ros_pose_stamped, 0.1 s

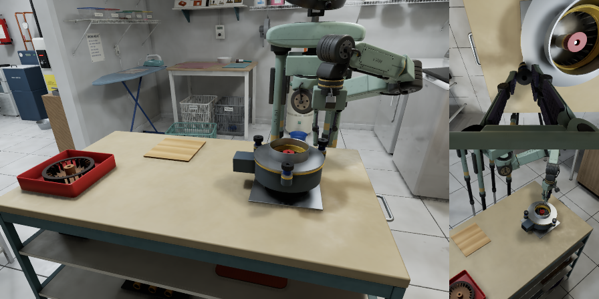R 641 44 148, 0 0 -100, -2 -100 0, 27. Base. Camera 1412 -30 456, -87 -26 -42, -27 96 -3
pose: {position: {x: 0.6408, y: 0.0444, z: 0.1484}, orientation: {x: -1.000, y: 0.009, z: 0.001, w: 0.001}}
gripper: {position: 0.0270}
base: {forward: 0.0000, left: 0.0000, turn_left: 0.000}

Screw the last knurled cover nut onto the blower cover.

pose: {position: {x: 0.6407, y: 0.0444, z: 0.1464}, orientation: {x: -0.968, y: 0.249, z: 0.001, w: 0.001}}
gripper: {position: 0.0173}
